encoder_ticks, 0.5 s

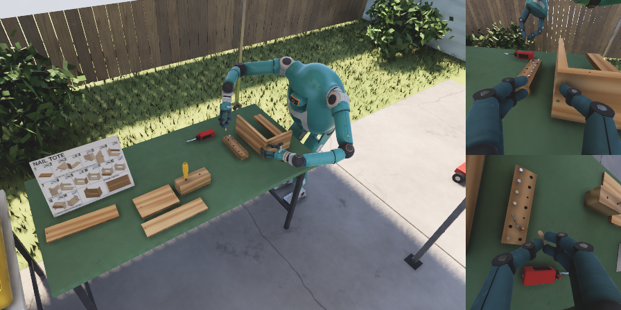R joints 94 52 -58 80 86 -66 29, 659 -89 152, 32 41 -85, 88 21 43, 0, tips 0 -8 144, 12 10 147, -12 5 146. L joints 45 61 -23 87 137 -60 7, 537 187 119, 17 -95 -25, -99 -17 -3, 50, tips 0 34 145, 12 -33 146, -12 -33 146. Torso joints 422. Base. Camera 1526 1211 1359, -43 -59 -68, -83 55 5
3119,2638,1383,2957,3025,1300,2380,0,0,-8,144,12,10,147,-12,5,146,2564,2745,1785,3033,3606,1366,2123,50,0,34,145,12,-33,146,-12,-33,146,422,0,0,2048

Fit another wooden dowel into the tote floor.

2960,2740,1516,3017,3198,1392,2341,0,0,-6,143,12,6,145,-12,5,146,2564,2745,1785,3033,3606,1365,2123,51,0,34,145,12,-34,146,-12,-33,146,422,0,0,2048
